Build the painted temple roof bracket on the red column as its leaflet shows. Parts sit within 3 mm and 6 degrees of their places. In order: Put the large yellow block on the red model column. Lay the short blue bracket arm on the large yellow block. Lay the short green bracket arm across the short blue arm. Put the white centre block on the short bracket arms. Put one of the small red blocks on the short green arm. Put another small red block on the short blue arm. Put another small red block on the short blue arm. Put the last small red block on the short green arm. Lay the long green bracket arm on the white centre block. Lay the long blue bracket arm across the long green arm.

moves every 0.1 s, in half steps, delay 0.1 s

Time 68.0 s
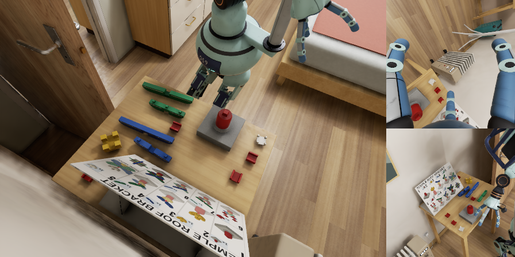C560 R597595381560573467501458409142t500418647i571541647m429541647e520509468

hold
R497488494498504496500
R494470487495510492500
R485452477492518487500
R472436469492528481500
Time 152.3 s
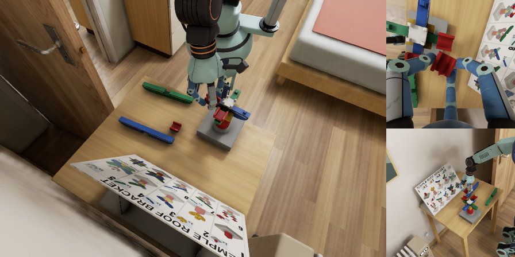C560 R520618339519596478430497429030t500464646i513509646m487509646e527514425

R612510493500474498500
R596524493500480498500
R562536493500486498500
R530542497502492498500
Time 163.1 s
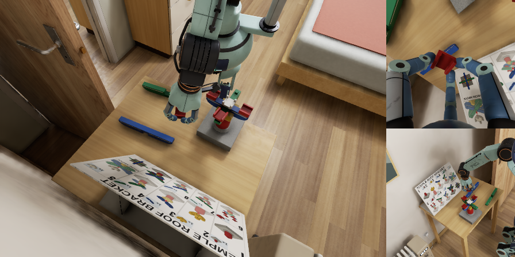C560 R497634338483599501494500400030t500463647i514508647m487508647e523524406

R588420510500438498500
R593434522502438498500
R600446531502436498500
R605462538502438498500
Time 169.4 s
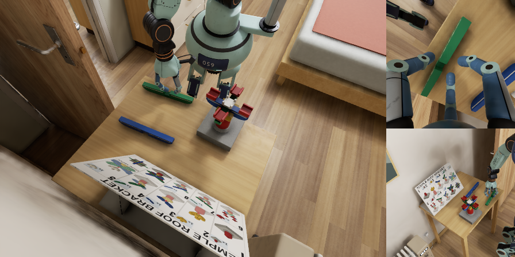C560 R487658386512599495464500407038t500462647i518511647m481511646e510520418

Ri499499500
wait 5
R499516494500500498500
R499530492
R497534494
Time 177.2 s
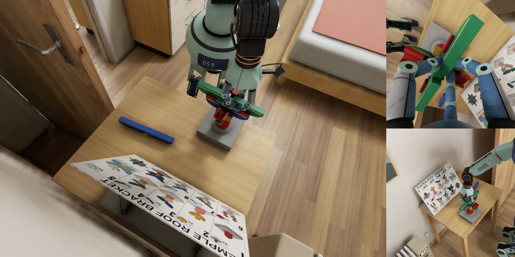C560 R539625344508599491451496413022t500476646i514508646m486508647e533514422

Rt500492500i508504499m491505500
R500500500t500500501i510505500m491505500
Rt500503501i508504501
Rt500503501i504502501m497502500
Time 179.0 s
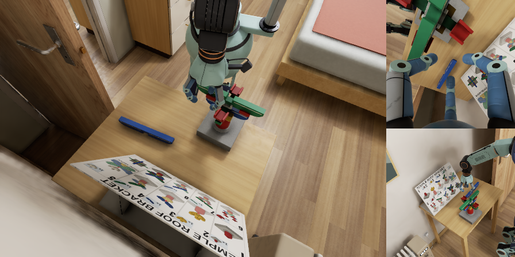C560 R511619342501600497454498411049t500466646i528516646m472516646e527516419

R390572490508496515500
R398582489508496513500
R406590490508496513500
R425594492505496511500
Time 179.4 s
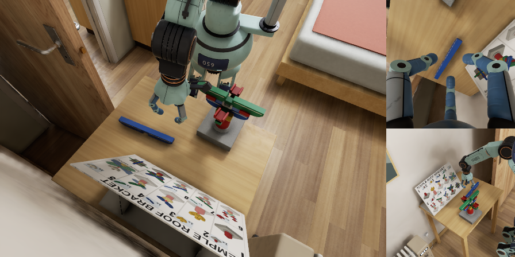C560 R486634340492600503457500410049t500466646i528516646m472516646e518525406

R443596494505498509500
R466580498503498508500
R484564500501498506500
R496534498
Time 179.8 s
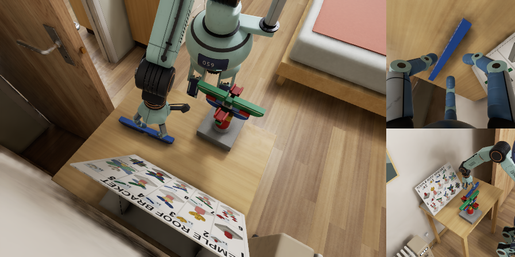C560 R473653339486599508459501409049t500466646i528516646m472516646e511537395

hold
R502502500
hold
Rt500498500i491495500m509495500
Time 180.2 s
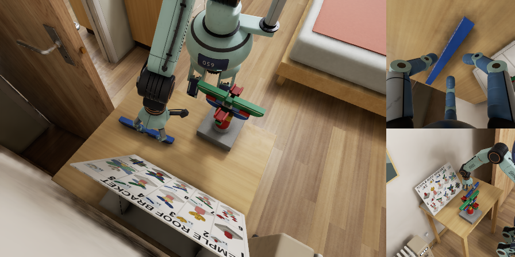C560 R472658339484599507459500409049t500466646i528516646m472516646e510539394

Ri492495501m508495501
Ri491495500m509495500
Ri494497500m506497500
hold
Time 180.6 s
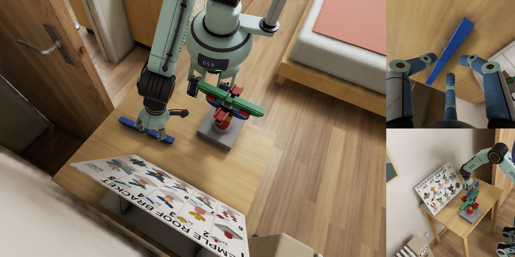C560 R472658339484599507459500409039t500464646i520512647m480512647e510539394

hold
hold
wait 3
R498514496
R497530492
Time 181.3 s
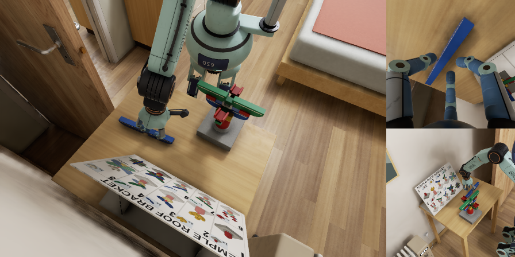C560 R472658339484599507459500409034t500464646i517510647m484510647e510539394

R497536494
R500532498
R500528502
R500524502
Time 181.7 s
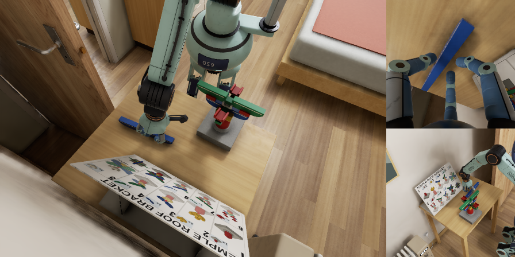C560 R472665338484599507459500409034t500464646i517510647m484510647e509544390

R500518502
R500512502
hold
hold
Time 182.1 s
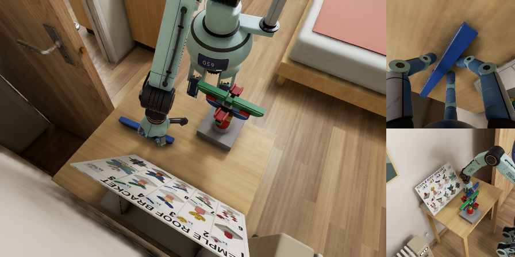C560 R472669338484599507459500409034t500464646i517510647m484510647e508546389

hold
Rt500514501i497498500m503498500
hold
Rt500512500
Rt500508499
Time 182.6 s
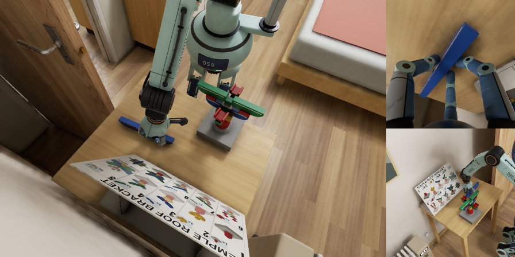C560 R472669338484599507459500409024t500474648i515509647m485509647e508546389

Rt500510497i497497499m502498499
Rt500512495i497496498
Rt500512494i496493497m503495498
Rt500513493i496491496m504493497
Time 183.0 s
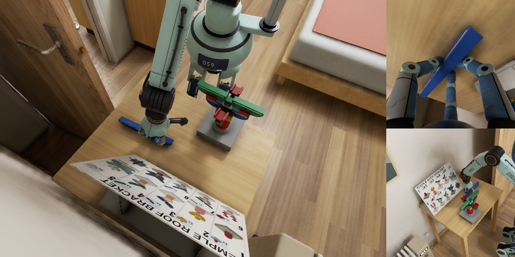C560 R472669338484599507459500409022t500478647i514510647m486510647e508546389

Ri495488496m504491496
Ri495486496m504489496
hold
hold
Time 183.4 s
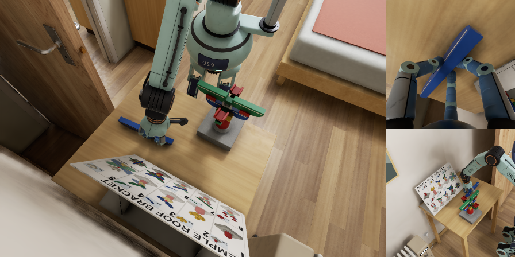C560 R472669338484599507459500409020t500478646i514509647m486509647e508546389

R502492500
R502484500
R500474500
R500464500
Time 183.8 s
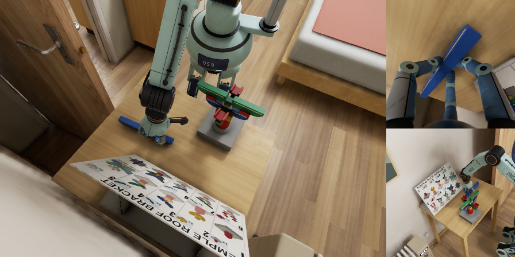C560 R472667338484599507459500409020t500477647i514508647m486508647e508545390

R500456500
R500458500
R500474500
hold
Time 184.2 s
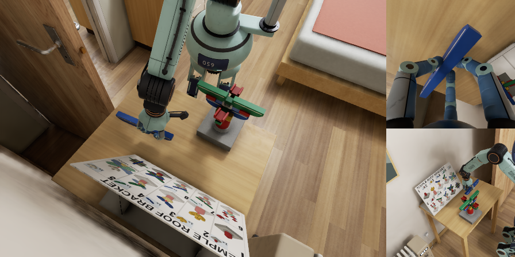C560 R472659338484599507459500409020t500477647i514508647m486508647e510540393

hold
R499482492500496502500
R498460486500490502500
R504440479500484500500
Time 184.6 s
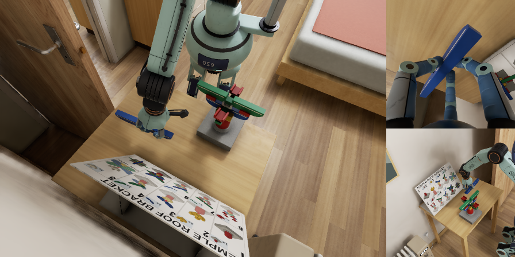C560 R472656337484598507460500408020t500477647i514508647m486508647e510539394

R511424475500478500500
R526406477500468500500
R542400483500458500500
R560402493500452500500
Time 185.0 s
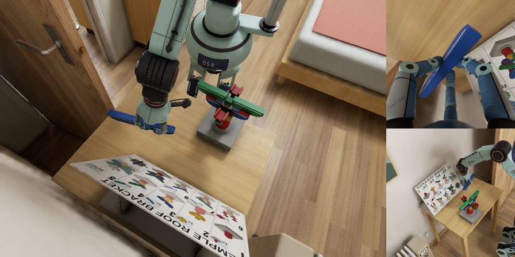C560 R475640332483598504477500403020t500477647i514508647m486508647e514532399

R575406504500448500500
R586420514500444500500
R593428524500442498500
R596440531500442498500
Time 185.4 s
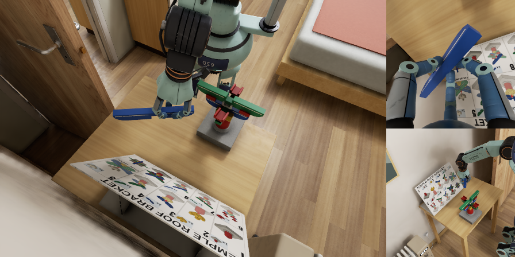C560 R491619333482598496517499401020t500477647i514508647m486508647e524521411

R601448537500442498500
R603460541500446498500
R606470544500446498500
R607482552500450498500
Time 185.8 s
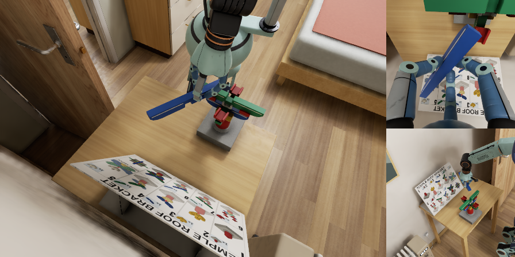C560 R513608340486598488557498418020t500477647i514508647m486508647e531512427

R601496555502456498500
R587514555502462498500
R570530550502470496500
R545540539502480496500
